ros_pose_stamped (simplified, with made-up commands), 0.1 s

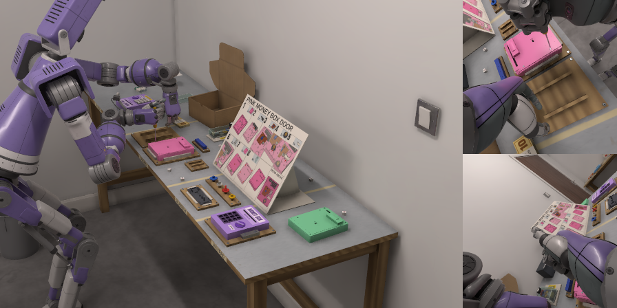R 500 -29 169, 96 27 4, 26 -96 9, 0, tips 66 95 80, 23 44 59, 5 42 50, -12 41 47. L 531 81 68, -5 57 -82, -8 82 57, 18, tips 15 -24 124, 15 -70 125, 7 -43 74, -10 -40 66. Base. Camera -324 -2287 1122, 40 81 -44, 90 -44 0
right_pose: {position: {x: 0.5000, y: -0.0290, z: 0.1690}, orientation: {x: -0.682, y: -0.122, z: -0.718, w: 0.066}}
right_gripper: {position: 0.0000}
right_thumb: {thumb_x: 0.0660, thumb_y: 0.0946, thumb_z: 0.0799}
right_index: {index_x: 0.0227, index_y: 0.0437, index_z: 0.0590}
right_middle: {middle_x: 0.0054, middle_y: 0.0422, middle_z: 0.0504}
right_ring: {ring_x: -0.0125, ring_y: 0.0414, ring_z: 0.0474}
left_pose: {position: {x: 0.5306, y: 0.0814, z: 0.0685}, orientation: {x: 0.045, y: -0.953, z: -0.300, w: 0.012}}
left_gripper: {position: 0.0177}
left_thumb: {thumb_x: 0.0148, thumb_y: -0.0238, thumb_z: 0.1242}
left_index: {index_x: 0.0154, index_y: -0.0696, index_z: 0.1254}
left_middle: {middle_x: 0.0065, middle_y: -0.0433, middle_z: 0.0744}
left_ring: {ring_x: -0.0099, ring_y: -0.0399, ring_z: 0.0662}
base: {forward: 0.0000, left: 0.0000, turn_left: 0.000}

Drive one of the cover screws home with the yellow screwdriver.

right_pose: {position: {x: 0.4790, y: -0.0012, z: 0.1689}, orientation: {x: -0.627, y: -0.295, z: -0.676, w: 0.249}}
right_thumb: {thumb_x: 0.0647, thumb_y: 0.0954, thumb_z: 0.0799}
right_index: {index_x: 0.0232, index_y: 0.0479, index_z: 0.0563}
right_middle: {middle_x: 0.0051, middle_y: 0.0466, middle_z: 0.0522}
right_ring: {ring_x: -0.0126, ring_y: 0.0441, ring_z: 0.0467}
left_pose: {position: {x: 0.5306, y: 0.0813, z: 0.0682}, orientation: {x: 0.044, y: -0.953, z: -0.301, w: 0.013}}
left_gripper: {position: 0.0180}
left_thumb: {thumb_x: 0.0147, thumb_y: -0.0237, thumb_z: 0.1242}
left_index: {index_x: 0.0154, index_y: -0.0687, index_z: 0.1254}
left_middle: {middle_x: 0.0065, middle_y: -0.0434, middle_z: 0.0745}
left_ring: {ring_x: -0.0099, ring_y: -0.0400, ring_z: 0.0655}
base: {forward: 0.0002, left: -0.0001, turn_left: 0.000}
